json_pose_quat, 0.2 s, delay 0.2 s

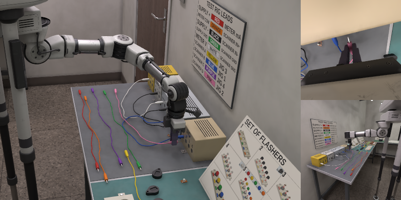R 625 -424 48, 0 0 -100, -36 -93 0, 10. Base. Camera -253 -1430 946, 53 71 -47, 82 -58 5
{"arm": {"position": [0.625, -0.424, 0.048], "rotation": [0.002, 0.983, -0.182, -0.001], "gripper": 0.010}, "base": [0.000, 0.000, 0.000]}

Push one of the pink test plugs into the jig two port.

{"arm": {"position": [0.633, -0.427, 0.046], "rotation": [0.002, 0.984, -0.177, -0.001], "gripper": 0.000}}
